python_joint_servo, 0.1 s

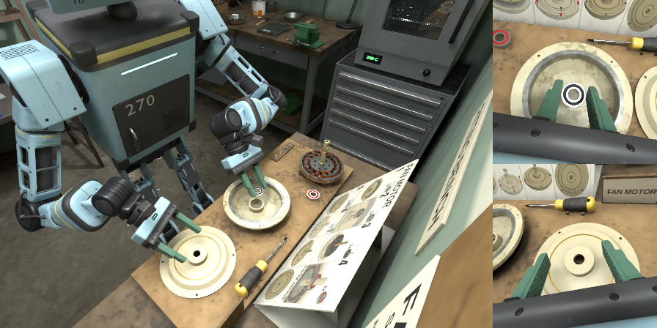R joints 17 29 -15 131 -155 66 9, 460 -192 94, 74 35 -58, 42 -91 -1, 73. L joints 61 22 -66 119 -164 96 65, 471 53 99, 65 -7 -76, -11 -99 0, 34. Torso joints 486. Base. Camera 807 -335 694, -50 51 -69, 73 69 -2
right.servo_j([0.288, 0.509, -0.257, 2.288, -2.697, 1.151, 0.154])
right.gripper.move(0.073)
left.servo_j([1.060, 0.392, -1.150, 2.079, -2.870, 1.682, 1.142])
left.gripper.move(0.034)
torso.move(0.486)
base.move(0.000, 0.000, 0.000)

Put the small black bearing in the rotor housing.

right.servo_j([0.287, 0.510, -0.257, 2.286, -2.695, 1.149, 0.153])
left.servo_j([1.080, 0.397, -1.203, 2.054, -2.864, 1.642, 1.182])
left.gripper.move(0.000)
